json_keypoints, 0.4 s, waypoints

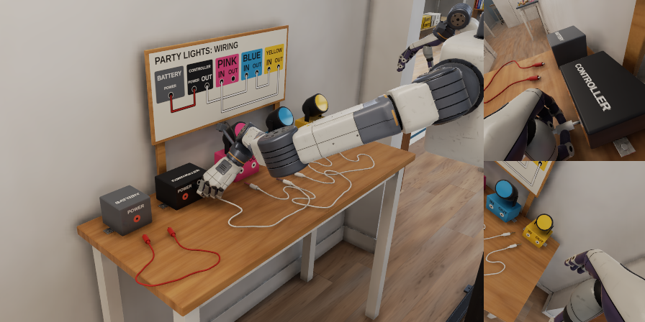R 375 -442 1111, 0 0 -100, 100 0 0, 96, tips 15 -12 123, 21 106 124, 4 106 125, -13 107 122, -28 104 102. L 651 320 825, 36 -3 -93, 0 -100 3, 2, tips 16 -34 106, 19 -56 107, 6 -45 63, -10 -43 56, -22 -42 51. Base. Camera -232 1178 1519, 60 -68 -43, -75 -66 1
{"right": {"points": [375.1, -442.4, 1230.7, 317.2, -442.3, 1110.7, 433.2, -442.3, 1110.7], "thumb": [14.9, -12.0, 123.1], "index": [21.1, 105.6, 124.2], "middle": [3.9, 106.3, 125.3], "ring": [-12.6, 106.7, 121.6], "little": [-28.2, 104.4, 102.2]}, "left": {"points": [608.0, 323.9, 936.4, 651.3, 309.2, 824.9, 651.2, 331.4, 824.1], "thumb": [16.4, -33.6, 106.2], "index": [18.6, -56.4, 107.1], "middle": [6.4, -45.3, 62.6], "ring": [-10.1, -42.8, 56.0], "little": [-21.8, -41.6, 50.6]}, "base": [0.0, 0.0, 0.000]}

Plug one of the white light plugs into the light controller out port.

{"right": {"points": [376.4, -442.4, 1230.1, 318.4, -442.3, 1110.1, 434.4, -442.2, 1110.0]}, "left": {"points": [626.4, 322.7, 936.3, 670.5, 309.1, 825.1, 670.1, 329.1, 824.3], "thumb": [19.2, -48.2, 97.6], "index": [22.2, -39.5, 95.1], "middle": [6.4, -44.6, 62.6], "ring": [-10.4, -42.6, 55.8], "little": [-21.5, -41.6, 50.5]}}
